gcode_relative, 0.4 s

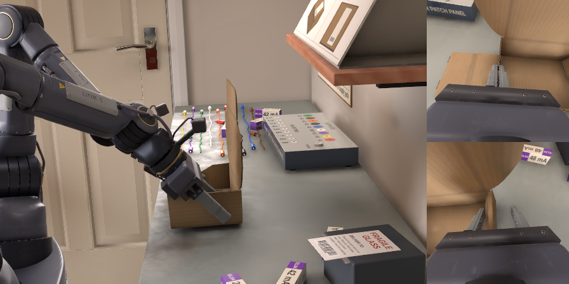R 505 -129 46, 67 1 -75, 0 -100 -1, 58. L 480 94 38, 82 -2 -57, -1 -100 2, 3. Base. Camera 403 -1260 483, 8 96 -26, 99 -10 -5

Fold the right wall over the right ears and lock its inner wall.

T1 G91 G1 X0.7 Y23.5 Z-12.3 A0.2 B-0.4 C0.3 S13.7
T2 G91 G1 X-0.3 Y0.0 Z0.2 A0.0 B0.0 C0.0 S0.1
